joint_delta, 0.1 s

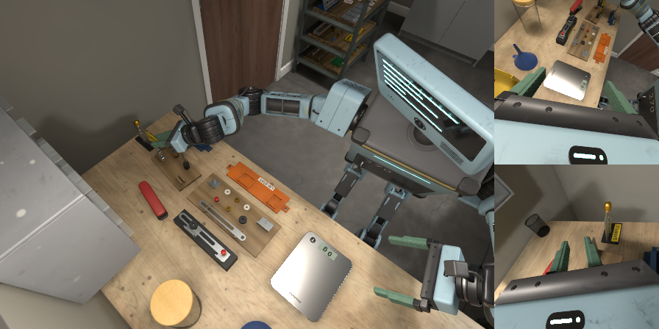R joints 58 73 -5 102 -163 91 71, 505 -696 166, 40 -81 -43, -91 -38 -15, 28. L joints 115 20 -36 89 -82 94 -14, 523 37 303, 8 -76 -64, -100 -10 0, 110. Torso joints 368. Base. Camera 814 -126 917, -45 -31 -84, -57 82 0

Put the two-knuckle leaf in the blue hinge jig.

R664476333432486559526500 L497501500502500499499500 T502 B500500500
